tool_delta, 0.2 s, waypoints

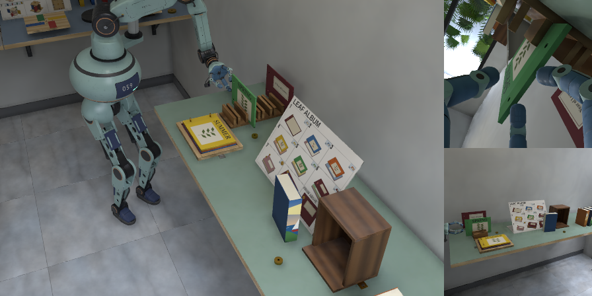R 17 1105 1912, 37 14 -92, 92 4 38, 43, tips 0 -29 147, 25 15 147, -25 15 147. Base. Camera 1198, 0 61 79, 100 0 0

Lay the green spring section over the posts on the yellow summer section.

R499518499496499506499t500500500i500500500m500500500 B500500500
